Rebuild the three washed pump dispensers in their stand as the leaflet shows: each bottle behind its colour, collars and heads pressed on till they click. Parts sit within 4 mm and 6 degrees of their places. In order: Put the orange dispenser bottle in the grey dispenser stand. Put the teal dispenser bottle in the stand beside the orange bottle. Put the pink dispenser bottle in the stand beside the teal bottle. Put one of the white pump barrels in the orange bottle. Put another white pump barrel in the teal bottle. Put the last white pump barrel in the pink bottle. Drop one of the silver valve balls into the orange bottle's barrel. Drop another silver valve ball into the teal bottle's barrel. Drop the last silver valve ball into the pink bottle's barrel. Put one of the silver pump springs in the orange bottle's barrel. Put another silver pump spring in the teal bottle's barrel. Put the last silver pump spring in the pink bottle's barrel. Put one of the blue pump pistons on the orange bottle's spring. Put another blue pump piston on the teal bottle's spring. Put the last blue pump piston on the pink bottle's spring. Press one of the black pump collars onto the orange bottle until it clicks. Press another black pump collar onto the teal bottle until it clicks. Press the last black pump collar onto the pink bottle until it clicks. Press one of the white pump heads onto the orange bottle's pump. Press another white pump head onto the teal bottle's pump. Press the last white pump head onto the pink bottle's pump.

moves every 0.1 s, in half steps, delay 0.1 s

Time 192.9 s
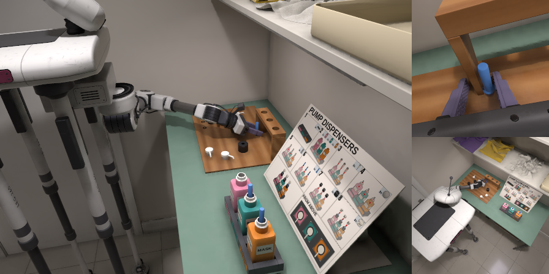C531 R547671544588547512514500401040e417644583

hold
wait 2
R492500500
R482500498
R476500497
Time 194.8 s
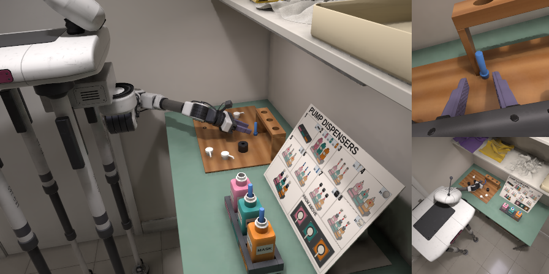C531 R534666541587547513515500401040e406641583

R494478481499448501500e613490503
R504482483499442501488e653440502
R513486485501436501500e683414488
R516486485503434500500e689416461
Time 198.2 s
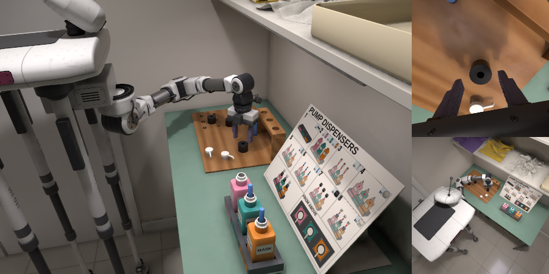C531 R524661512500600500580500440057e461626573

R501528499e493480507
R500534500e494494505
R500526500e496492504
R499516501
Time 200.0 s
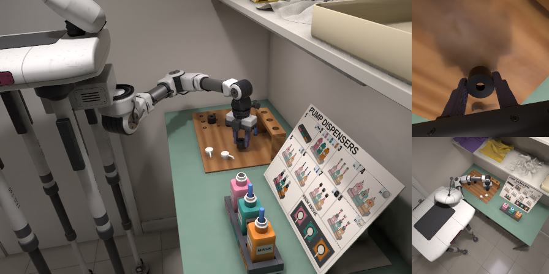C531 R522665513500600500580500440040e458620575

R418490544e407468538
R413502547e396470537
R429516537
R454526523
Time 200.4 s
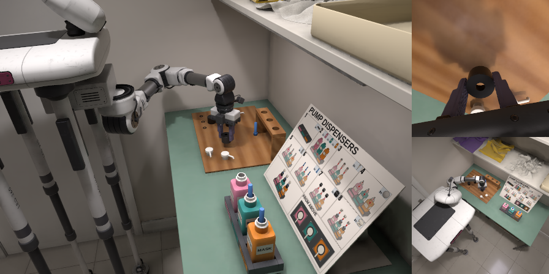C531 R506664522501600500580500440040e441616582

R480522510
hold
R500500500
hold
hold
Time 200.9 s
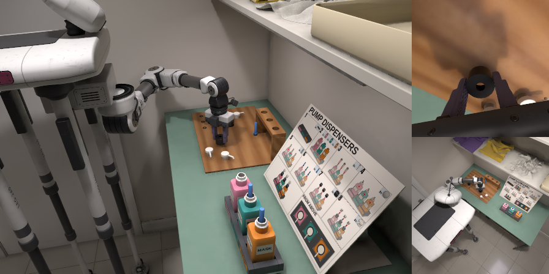C531 R502667524500600500580500440040e434617584

R500504500
R500508500
R500512500
R500512500
R500510500
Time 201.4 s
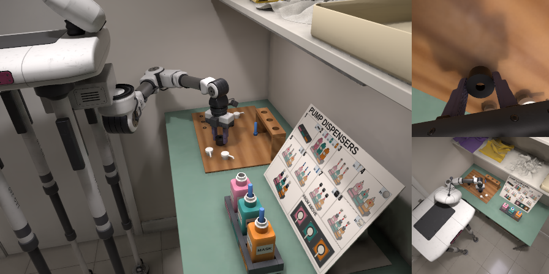C531 R502669524500600500580500440040e434618584

R500508500
R500506500
R500500500
hold
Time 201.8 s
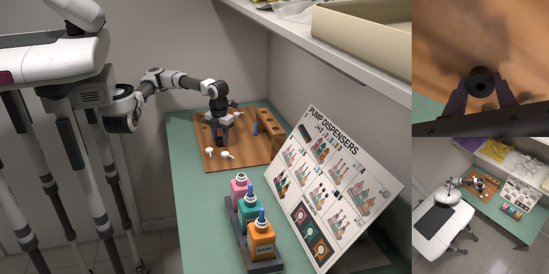C531 R502670524500600500580500440040e434619584

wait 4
R500500500500500500513
hold
hold
hold
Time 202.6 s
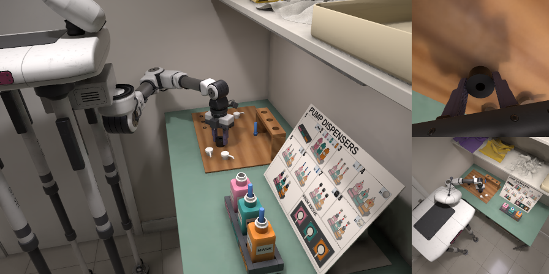C531 R502670524500600500580500440045e434619584

hold
hold
R500478500
R503456500503498497500
R521452505518496487500
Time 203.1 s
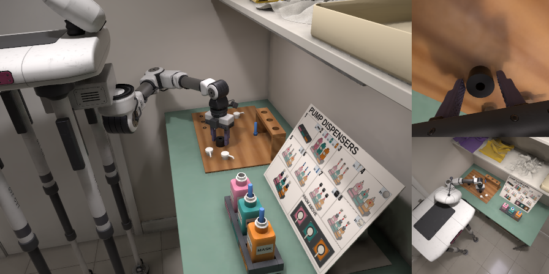C531 R502667524500600501580500440053e434616584

R541464509535496476475
R556480511548494467500
R560492513554494462500
R560498513557494462500
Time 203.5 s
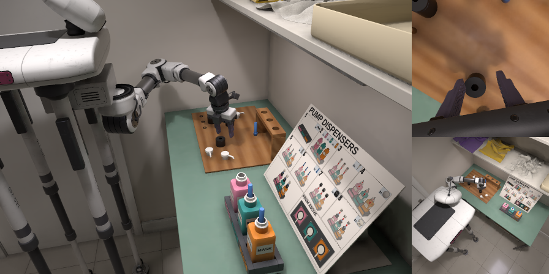C531 R509661526514597521582500442044e440607581

R560500513557494462500
R562500512557494462500
R559500511558494463500
R559498511560492465500
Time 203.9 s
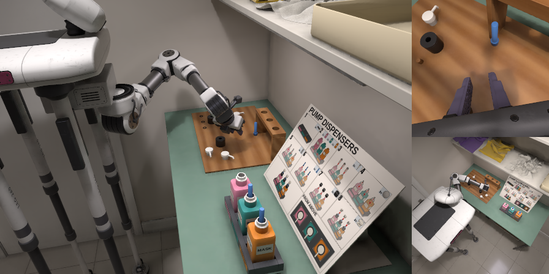C531 R523661528538570560585500447028e462596568

R557498513558494466500
R553500520550494471500e579496429
R544504525538496479500e555490442
R527502518522498488500e530490465
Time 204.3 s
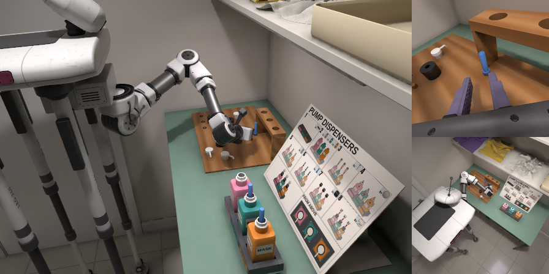C531 R533661530546538580587500450028e475595557

hold
hold
hold
R505504512
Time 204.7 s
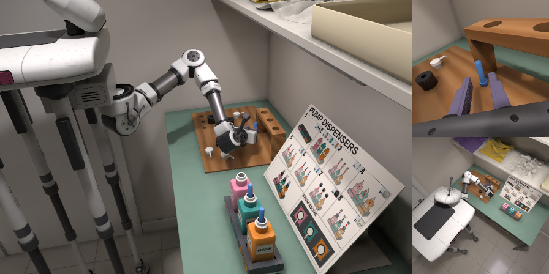C531 R537661533547527584587500451028e479594552

R512506522
R514508525
R513508523
R512508522
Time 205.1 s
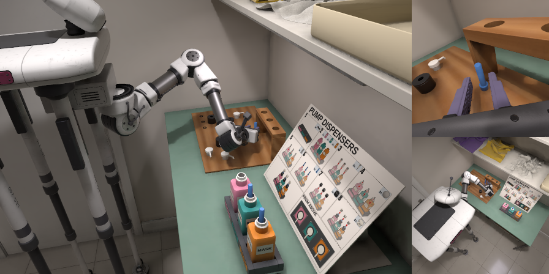C531 R539662536547527584587500451028e478594554

R513506523
R512506522
R510508520
R506504513
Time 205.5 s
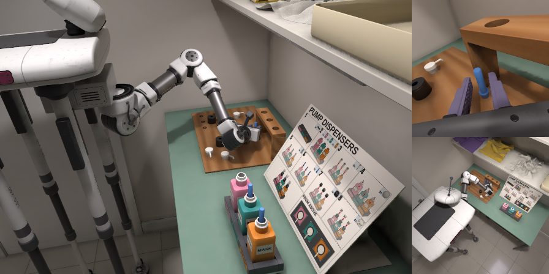C531 R541663541547527584587500451028e477594555

R503502506
hold
R500500500500500500479
hold
hold
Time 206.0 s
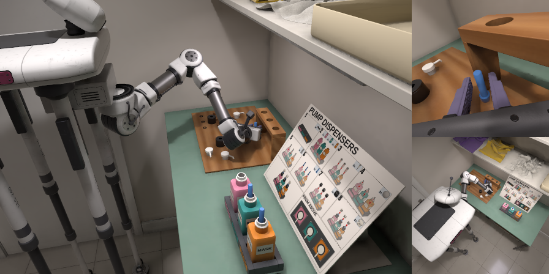C531 R542664542547527584587500451028e476594556

hold
hold
hold
hold
hold
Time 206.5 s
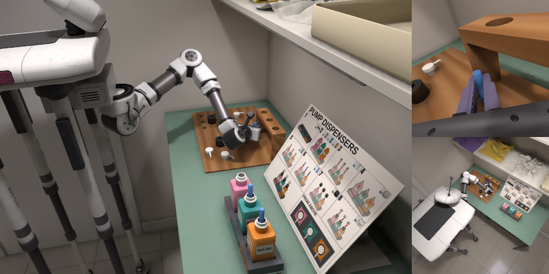C531 R542664542547527584587500451011e476594556

R486490491
R474480489
R461470516
R459468556
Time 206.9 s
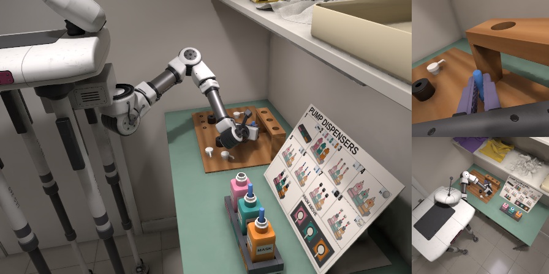C531 R539661541548527584587500450011e475593556

R458472584
R459486591e412482555
R470512571e438512548
R484534542
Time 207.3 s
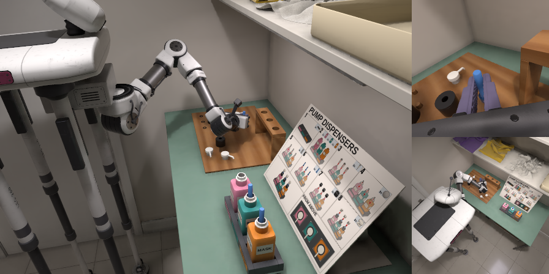C531 R530657557547527584587500451011e461586565

R495530515
hold
hold
hold
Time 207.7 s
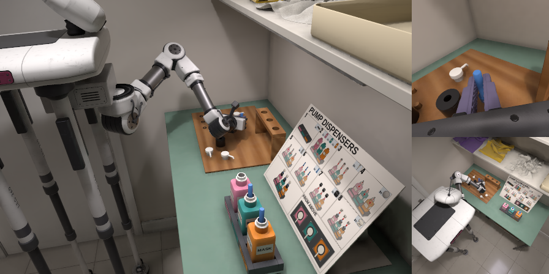C531 R529661561547527584587500451011e458590568

hold
R500504500
R500508500
R500512500
R500512500
R500510500
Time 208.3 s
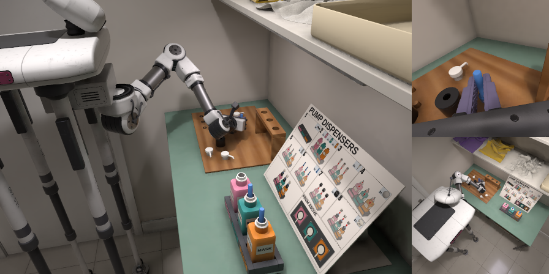C531 R529663561547527584587500451011e458591568

R500508500
R500500500
hold
hold
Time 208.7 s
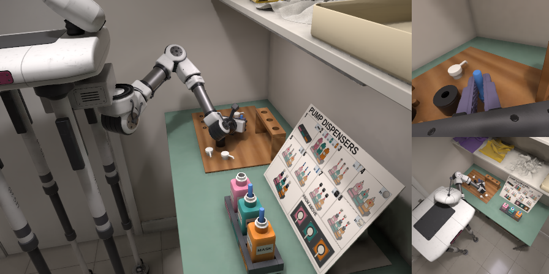C531 R529664561547527584587500451011e459592569

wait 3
R500500500500500500513
hold
R499500501
hold
hold
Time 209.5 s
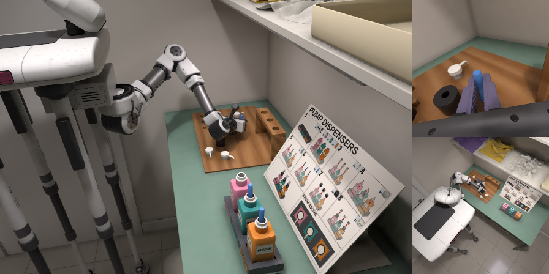C531 R529664561547527584587500451016e459592569

hold
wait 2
R492486485
R484472471497500500500
R481464464491502505500
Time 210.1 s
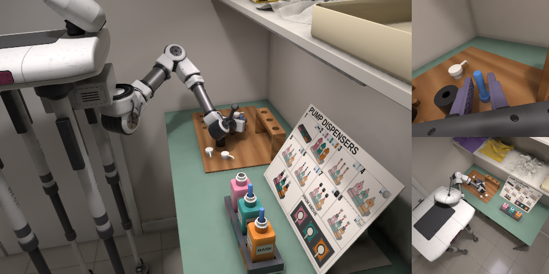C531 R529663560547527584587500451024e458591569

R483466469482502510500
R492476483468506518500e430496533
R502486496456510526504e404536557
R505494506450512531500e401538555
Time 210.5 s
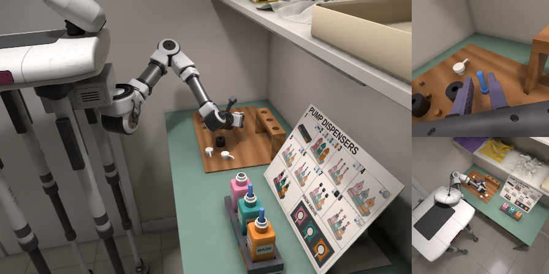C531 R526656554547540579586500449024e451587570

R507494507449512533500e420522534
R507494507449512533500
R505494509450512534500
R505496509450512534500
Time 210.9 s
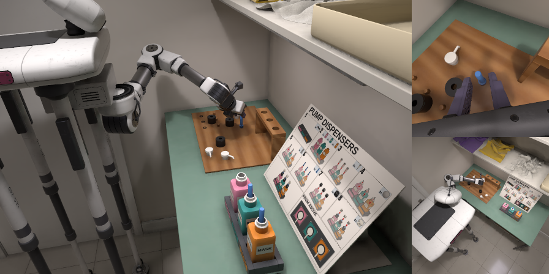C531 R527655555538574555582501442028e435592579

R505496509451512536500
R502494509453512537500
R502492509456514537500
R501494507461512535500
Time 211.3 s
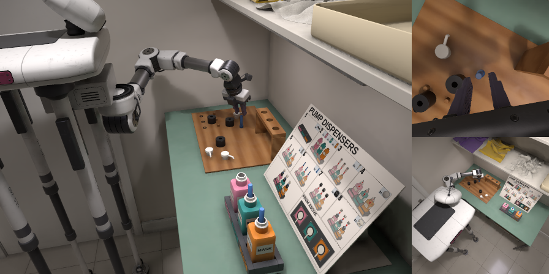C531 R527654557519595523576500435028e433597581

R503494506469508528500
R500496503481504517500
hold
hold
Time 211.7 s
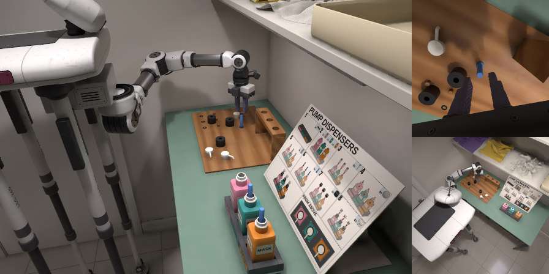C531 R528653558501600500572500431028e439601580

hold
R500512500
R499524501
R497530500
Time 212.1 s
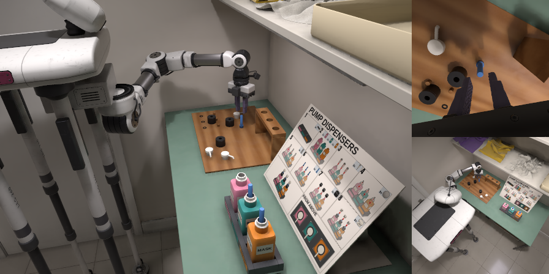C531 R528653558500600500572500430028e439601580

R500526500
R500524500
R500524500
R500524500
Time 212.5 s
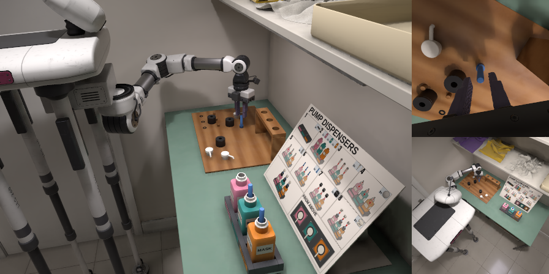C531 R527659558500600500572500431028e439603581

R500522500500502500500
R500516500
hold
hold
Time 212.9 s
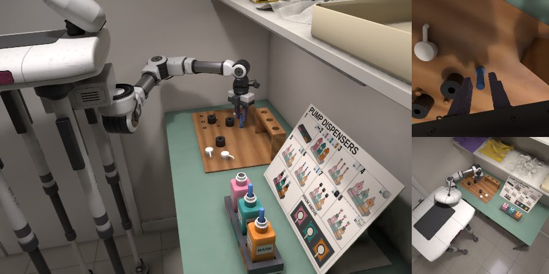C531 R527663558500600500571500430028e439606581

R500498500500500500479
hold
hold
hold
hold
